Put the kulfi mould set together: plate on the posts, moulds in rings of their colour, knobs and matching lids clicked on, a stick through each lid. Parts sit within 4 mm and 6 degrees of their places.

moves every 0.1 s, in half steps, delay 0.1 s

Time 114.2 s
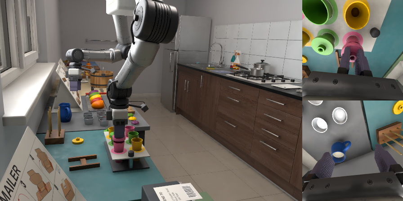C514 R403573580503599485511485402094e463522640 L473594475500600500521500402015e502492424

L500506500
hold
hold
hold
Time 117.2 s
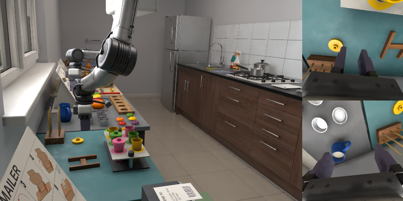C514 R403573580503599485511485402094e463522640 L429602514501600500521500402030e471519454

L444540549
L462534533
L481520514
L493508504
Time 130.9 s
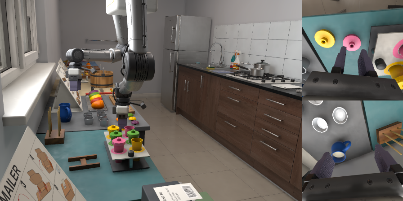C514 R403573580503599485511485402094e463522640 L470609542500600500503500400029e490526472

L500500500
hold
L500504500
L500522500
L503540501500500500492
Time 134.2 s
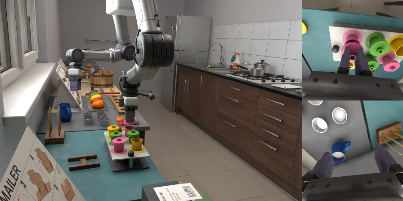C514 R403573580503599485511485402094e463522640 L480593514500600500520500402015e502511444

L500516500500500500509
L500506500
hold
hold
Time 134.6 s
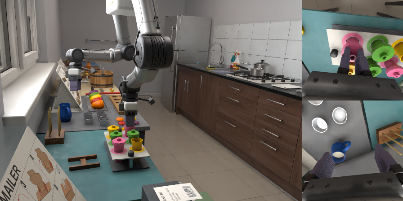C514 R403573580503599485511485402094e463522640 L480596514500600500520500402017e502511445

hold
hold
L500506500
L500512500
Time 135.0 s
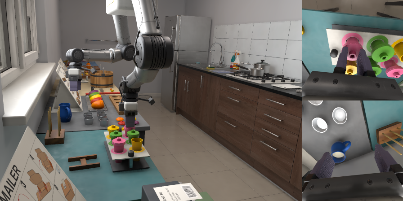C514 R403573580503599485511485402094e463522640 L480596514500600500520500402024e502511445

L500514500
L498512501
L498516501
L500518500
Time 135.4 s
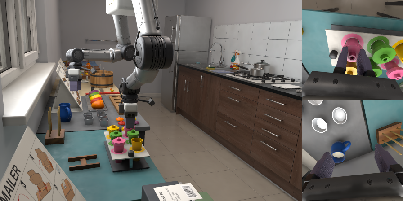C514 R403573580503599485511485402094e463522640 L480597514500600500520500402024e502512446

hold
hold
L499494503
L497470505e497496490
L495442523e497498497
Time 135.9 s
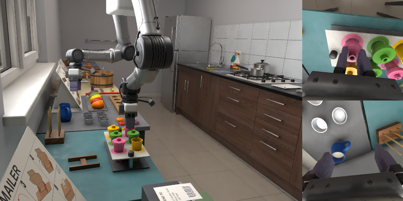C514 R403573580503599485511485402094e463522640 L480596515500600500520500402024e502512445

L490432541500500500506e497506511
L485462570e491528545
L480502588e483546573
L478532595e478550589
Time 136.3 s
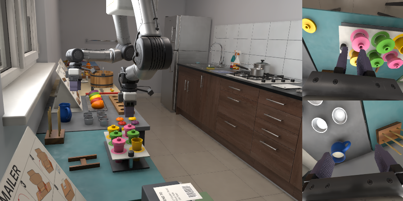C514 R403573580503599485511485402094e463522640 L478587525500600500520500402027e500516453

L479544593e477544591
L479550586e477538591
L479552586e475534592
L479554586e474528595
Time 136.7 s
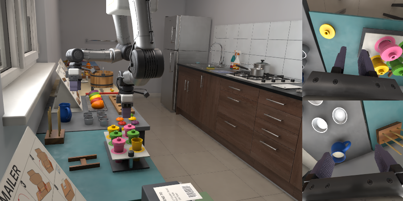C514 R403573580503599485511485402094e463522640 L473596543500600500520500402030e495525472

L480556582e475522592
L485550564e478516576
L491542543e482510556
L495524518
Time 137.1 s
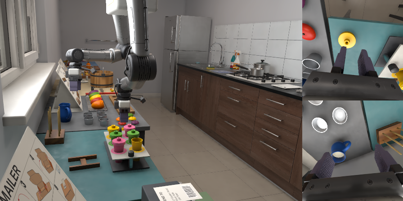C514 R403573581503599485511485402094e463522640 L469607559500600500520500402030e490528488

L498508507
hold
hold
L500522500
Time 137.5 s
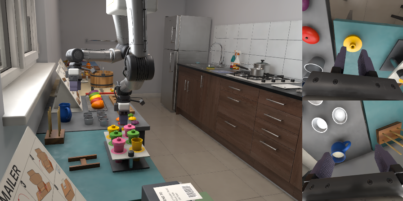C514 R403573580503599485511485402094e463522640 L469609560500600500520500402030e490528489

L502544499500498500492
L502548499
L501538502500500500500
L500522500
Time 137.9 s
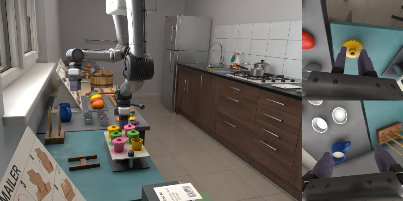C514 R403573580503599485511485402094e463522640 L469617560500600500521500402022e489529493

hold
L499502498500500500486
hold
hold
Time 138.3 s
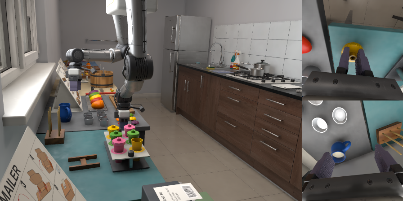C514 R403573580503599485511485402094e463522640 L469618560500600500520500402016e489529494

hold
L499498498
L499476498
L500450500e506498473
L502422493e509496457
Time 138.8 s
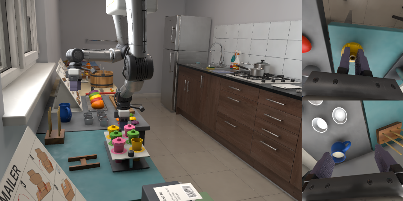C514 R403573580503599485511485402094e463522640 L469615560500600500520500402015e490529491

L505406482e516494446
L510408459e522488432
L518420438e526484418
L523442415e527476407
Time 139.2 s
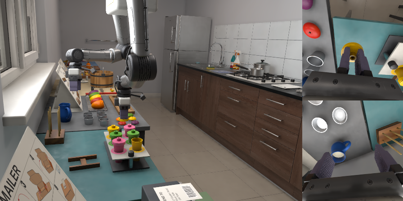C514 R403573580503599485511485402094e463522640 L470597555500600500520500402015e494526477

L527462401e527468401
L527478395e525462402
L527486393e524456404
L527490393e524450404
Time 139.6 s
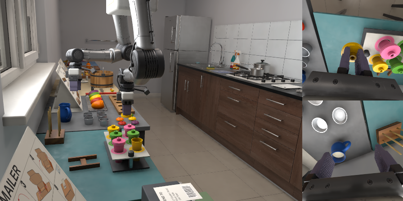C514 R403573580503599485511485402094e463522640 L476590535500600500520500402015e499519457

L529490392e523444409
L527492393e521440414
L527490395e519434416
L527490395e517432421
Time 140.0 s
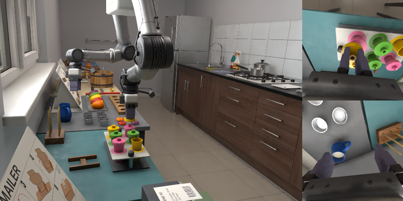C514 R403573580503599485511485402094e463522640 L482588513500600500520500402015e504507439

L529492394e516428426
L527494393e514426432
L526496397e511428442
L521504416
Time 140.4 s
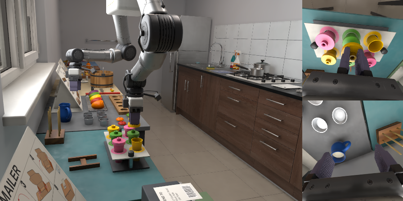C514 R403573580503599485511485402094e463522640 L487586491500600500520500402015e507492425

L516512438
L509510468
hold
hold
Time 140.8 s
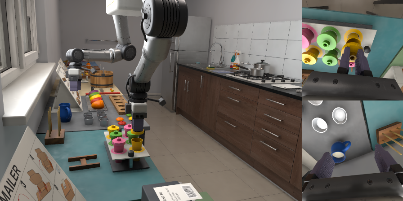C514 R403573580503599485511485402094e463522640 L490588480500600500520500402015e508487422

hold
hold
L500520500
L500538500
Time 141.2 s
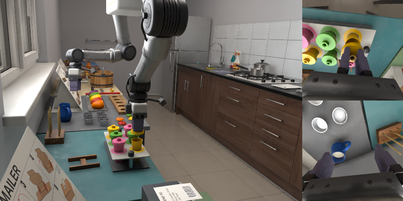C514 R403573580503599485511485402094e463522640 L490589480500600500520500402015e508487422

L500542500
L500530500500500500510
L499516498500500500508
L500506500
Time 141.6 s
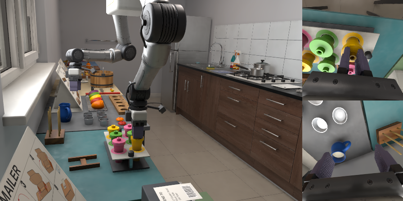C514 R403573580503599485511485402094e463522640 L490596480500600500520500402015e507491425

hold
hold
hold
hold
